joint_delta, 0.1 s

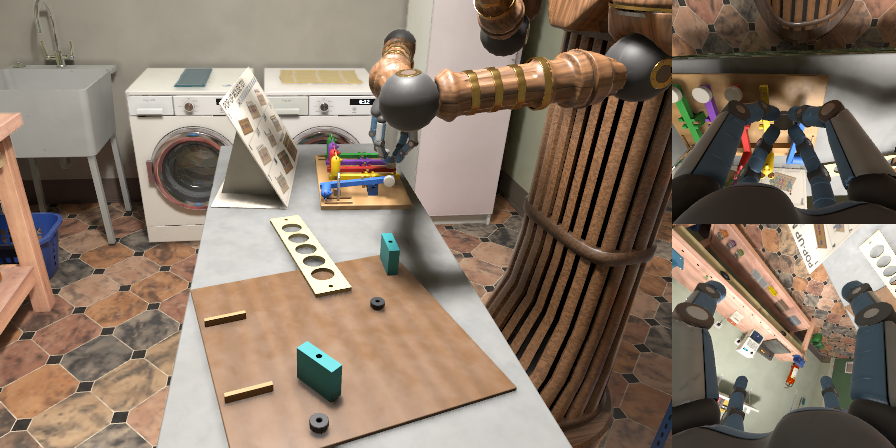R joints -51 115 59 89 -89 -96 -134, 773 -206 614, 57 3 -82, -1 100 3, 195, tips 0 -110 179, 109 0 179, 0 109 179, -109 0 179. L joints 1 83 -88 115 84 -95 60, 402 -187 122, 0 1 -100, -59 81 1, 24, tips 0 22 178, 22 0 177, 0 -22 178, -22 0 178. Torso joints 313. Base. Camera 897 1077 611, -23 -85 -46, -97 25 3

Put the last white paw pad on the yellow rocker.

R500500501500501500500500m500500500r500500500 L465500497490497509519485t500492496i492500496m500510495r508500496 B500500500
